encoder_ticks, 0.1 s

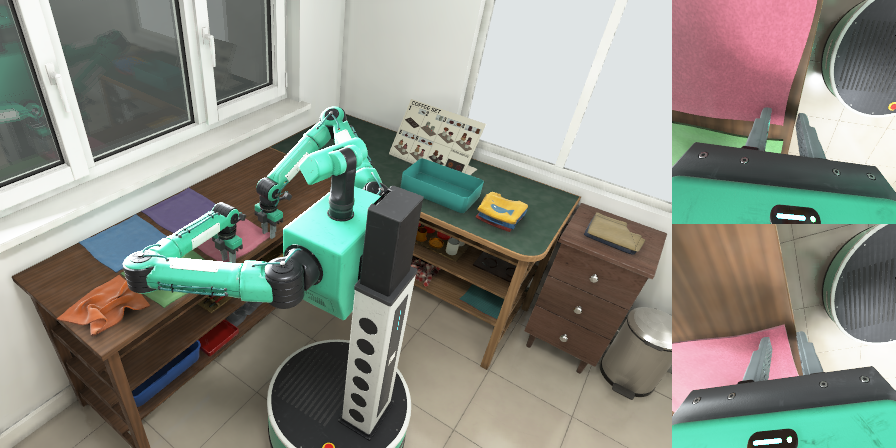R joints 114 36 -127 124 -87 61 -3, 468 -155 781, 4 0 -100, -99 10 -4, 32. L joints 87 29 -95 115 83 -85 -9, 483 59 781, 4 0 -100, -100 9 -4, 32. Torso joints 481. Base. Camera -528 1008 1963, 41 -69 -60, -84 -54 5
3347,2457,605,3453,1053,2742,2015,32,3040,2379,970,3359,2991,1080,1950,32,481,0,0,2048

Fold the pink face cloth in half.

3345,2456,605,3453,1050,2741,2017,32,3037,2378,968,3359,2988,1081,1951,32,481,0,0,2048
